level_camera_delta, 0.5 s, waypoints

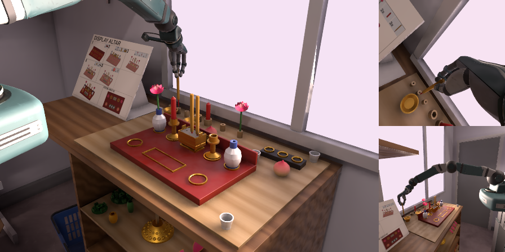R -42 334 1199, 0 100 0, 43 0 90, 2, tips 15 38 124, 24 56 125, 6 53 125. Base. Camera 509, 0 42 91, 100 -1 0

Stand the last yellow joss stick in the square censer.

R522444327502520501498t501503499i500498499m500500501 B500500500
